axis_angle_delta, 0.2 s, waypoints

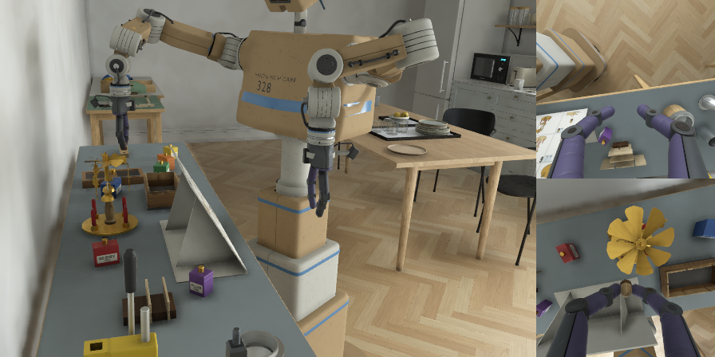R 445 -328 285, 0 0 -100, -70 -71 1, 11, tips 0 -13 145, 0 14 146. L 401 365 262, 0 0 -100, 61 79 0, 32, tips 0 25 146, 0 -24 147. Base. Camera 1244 940 653, -72 -62 -31, -66 75 3

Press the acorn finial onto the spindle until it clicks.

right position: 0.0 -1.1 0.4; rotation: 0.04 -1.00 0.03 0.2; gripper: 0.0; thumb: 0.0 1.9 -1.0; index: 0.0 -3.0 -1.6
left position: 0.0 0.0 0.0; rotation: 0.01 -0.99 0.12 0.2; gripper: 3.2; thumb: 0.0 0.0 0.0; index: 0.0 0.0 0.0
base: 0.0 0.0 0.0
